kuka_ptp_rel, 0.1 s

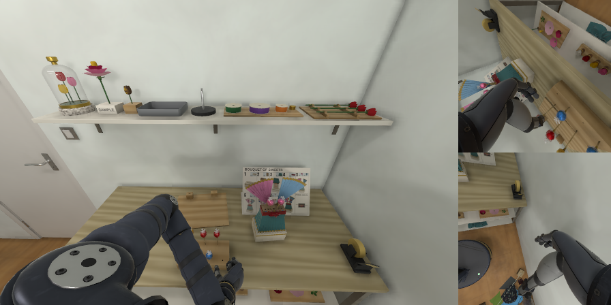R joints -46 83 60 131 86 -96 50, 331 -380 443, -41 11 -91, 88 -24 -42, 96, tips 15 -12 123, 21 106 124, 4 106 125, -13 107 122, -28 104 102. L joints 51 37 -120 125 -9 -104 40, 334 218 165, 35 77 -53, -72 58 37, 38, tips 15 -20 124, 24 -74 125, 6 -73 125, -10 -40 66, -21 -39 59. Torso joints 910. Base. Head 34 32. Camera 124 50 844, 71 48 -52, 56 -83 0

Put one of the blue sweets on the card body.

L: PTP_REL {A1 -0.56, A2 0.10, A3 -0.43, A4 -0.06, A5 -0.69, A6 -0.15, A7 0.38}
L: GRIP(38.0)
